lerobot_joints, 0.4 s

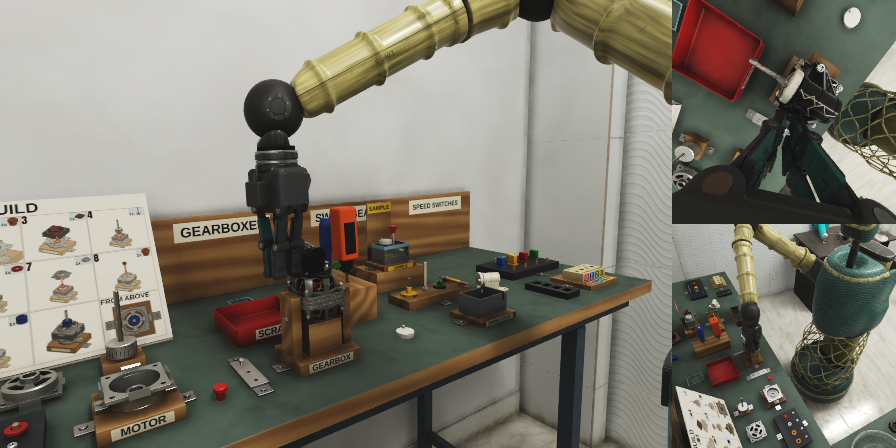R joints 133 21 50 107 126 63 149, 678 -11 163, -1 0 -100, -100 -6 1, 8. Torso joints 508. Base. Camera 156 366 315, 72 -68 -14, -69 -72 -3
{"j1.pos": 132.5, "j2.pos": 21.3, "j3.pos": 50.1, "j4.pos": 106.8, "j5.pos": 126.0, "j6.pos": 63.2, "j7.pos": 149.0, "grip.pos": 7, "t1.pos": 508.2, "forward.pos": 0.0, "left.pos": 0.0, "turn_left.pos": 0.0}

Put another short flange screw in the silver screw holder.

{"j1.pos": 133.8, "j2.pos": 21.6, "j3.pos": 51.4, "j4.pos": 105.8, "j5.pos": 127.6, "j6.pos": 65.6, "j7.pos": 147.0, "grip.pos": 0, "t1.pos": 508.2, "forward.pos": 0.0, "left.pos": 0.0, "turn_left.pos": 0.0}
